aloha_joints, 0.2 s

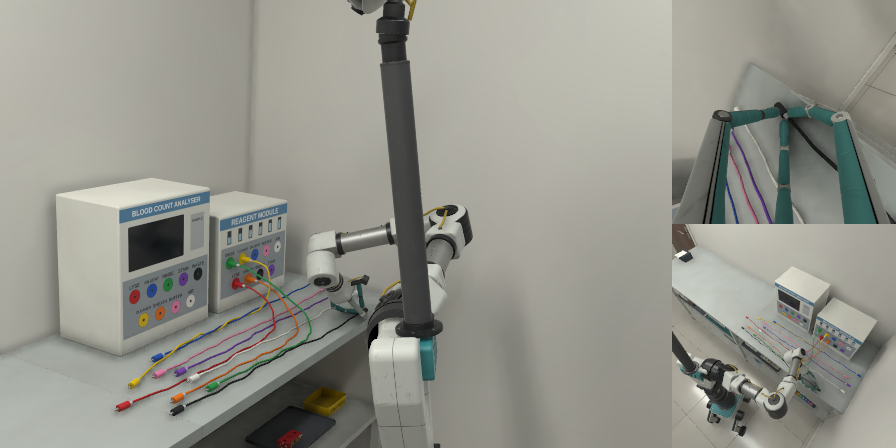R joints 49 118 -53 114 -121 97 118, 228 -749 917, -29 -73 -61, 23 57 -79, 13, tips 0 -14 198, 11 6 198, -11 7 198. Torso joints 222. Base. Camera -2 1280 1660, 15 -96 -23, -98 -17 6
[0.862, 2.055, -0.926, 1.998, -2.119, 1.695, 2.060, 0.08, 0.000, -0.014, 0.198, 0.011, 0.006, 0.198, -0.011, 0.007, 0.198, 0.222, 0.000, 0.000, 0.000]

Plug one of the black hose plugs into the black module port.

[0.863, 2.059, -0.941, 1.996, -2.125, 1.677, 2.067, 0.05, 0.000, -0.010, 0.197, 0.008, 0.004, 0.197, -0.007, 0.005, 0.197, 0.222, 0.000, 0.000, 0.000]
